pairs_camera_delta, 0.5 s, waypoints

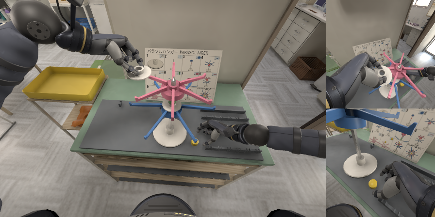R 177 129 616, -49 63 60, -22 -76 61, 34, tips 15 12 125, 15 78 125, 6 44 73, -10 40 65, -21 39 58. L -77 -122 403, 62 64 46, -31 74 -60, 12, tips 16 -29 124, 15 -67 125, 7 -45 62, -10 -43 56, -22 -42 51. Base. Head 0 51. Camera 628, 0 -63 -78

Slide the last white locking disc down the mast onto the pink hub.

R: position x=+0 y=+0 z=+0 grip=+7 thumb thumb_x=+0 thumb_y=-3 thumb_z=+0 index index_x=+0 index_y=+6 index_z=+0 middle middle_x=+0 middle_y=+0 middle_z=+1 ring ring_x=+0 ring_y=+0 ring_z=+1 little little_x=+0 little_y=+0 little_z=+1 | L: position x=+101 y=+2 z=-5 rotation rx=+0.0 ry=+0.7 rz=+0.1 grip=-12 thumb thumb_x=+1 thumb_y=-12 thumb_z=-3 index index_x=+2 index_y=+12 index_z=-3 middle middle_x=+0 middle_y=+0 middle_z=+0 ring ring_x=+0 ring_y=+0 ring_z=+0 little little_x=+0 little_y=+0 little_z=+0 | base forward=+0 left=+0 turn_left=+0.0
